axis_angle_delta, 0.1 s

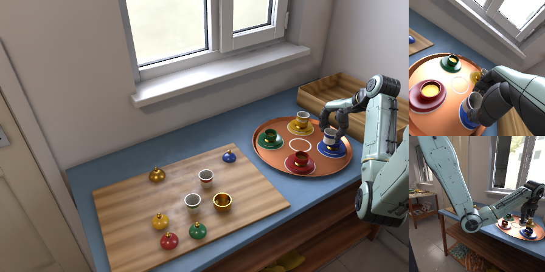R 488 -339 875, 0 1 -100, 98 -21 -1, 42, tips 20 25 148, 31 86 150, 8 86 150, -13 51 68. Base. Camera -27 502 1543, 69 -41 -60, -54 -84 -4

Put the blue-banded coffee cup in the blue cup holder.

position: 0.7 -3.7 -0.5; rotation: -0.09 -0.06 -0.99 4.5; gripper: 2.7; thumb: 0.1 0.8 -0.1; index: -0.1 -0.4 -0.1; middle: 0.0 -0.4 -0.1; ring: 0.0 -0.1 0.0
base: 0.0 0.0 0.0
